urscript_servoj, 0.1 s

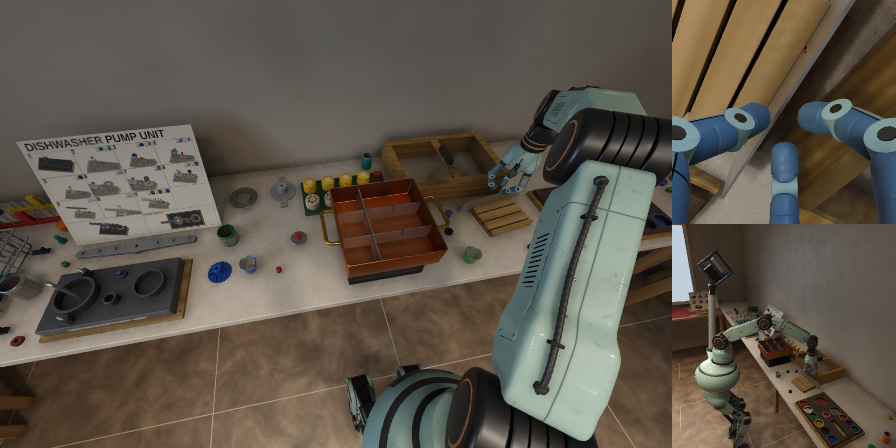R joints 38 51 58 5 66 -48, 499 -403 90, -1 1 -100, 99 14 -1, 21, tips 0 -18 147, 16 9 147, -15 9 146. Torso joints 275. Base. Head -10 55. Camera 43 198 674, 57 -10 -82, -17 -98 0
servoj([0.6682, 0.8891, 1.0058, 0.0952, 1.1501, -0.8440])
rq_move(218)
set_thumb([0.000, -0.018, 0.147])
set_index([0.016, 0.009, 0.147])
set_middle([-0.015, 0.009, 0.146])
set_torso([0.275])
set_base([0.000, 0.000, 0.0000])
set_head([-0.1745, 0.9586])

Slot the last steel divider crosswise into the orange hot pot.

servoj([0.6618, 0.9154, 1.0218, 0.0903, 1.1011, -0.8396])
set_index([0.017, 0.009, 0.147])
set_head([-0.1725, 0.9595])
